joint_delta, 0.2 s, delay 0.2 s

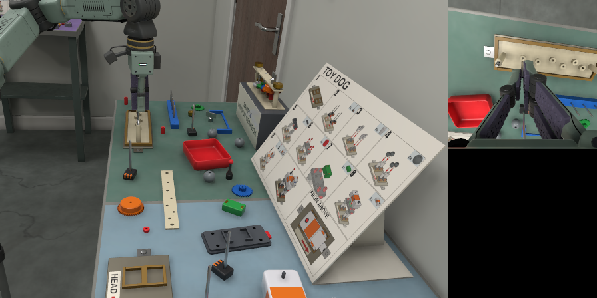R joints -99 106 69 120 66 99 129, 538 215 97, 0 0 -100, -41 91 0, 3. Torso joints 543. Base. Camera 814 -733 497, -5 89 -46, 99 10 10

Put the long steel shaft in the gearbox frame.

R498494507506507495498497
